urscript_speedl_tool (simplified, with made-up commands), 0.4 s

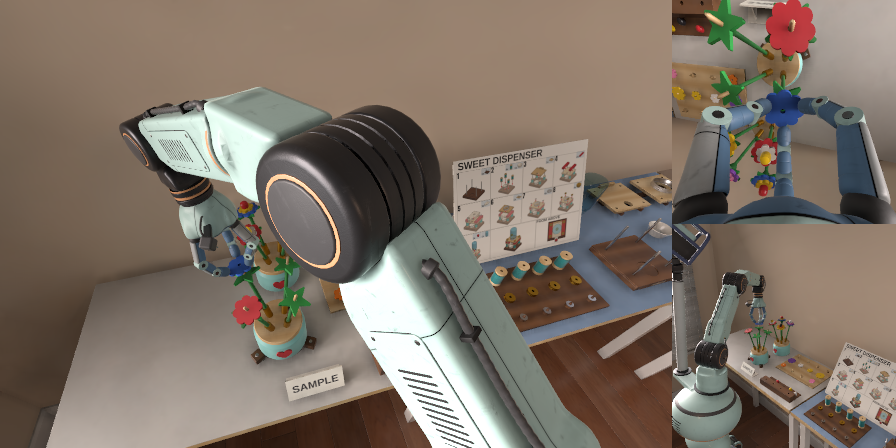R -190 477 370, 22 97 -11, -96 24 14, 36, tips 0 -25 146, 23 14 146, -23 13 147. Base. Head -16 46. Camera 1533, 0 72 70, 100 0 0

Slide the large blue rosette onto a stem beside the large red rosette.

speedl(in_tool([0.001, 0.000, 0.048, 0.00, 0.00, 0.00]), a=5)
rq_move(217)
set_thumb([0.000, 0.000, 0.000])
set_index([0.000, 0.000, 0.000])
set_middle([0.000, 0.000, 0.000])
set_base([0.000, 0.000, 0.000])
set_head([0.00, 0.00])
